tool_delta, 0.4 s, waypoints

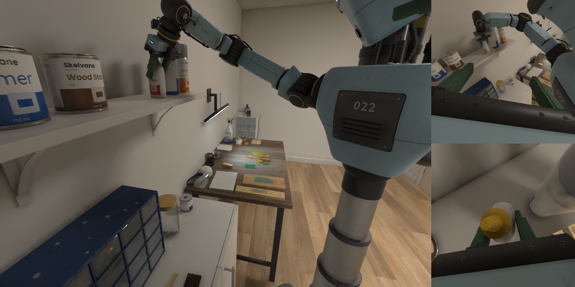R -208 -2 709, -46 84 28, 51 0 86, 43. L 251 -118 332, -56 22 80, 79 43 44, 110. Camera 708, 0 34 94, 100 1 0

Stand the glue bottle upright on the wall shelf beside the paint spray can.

R499500499500500500516 L500500500
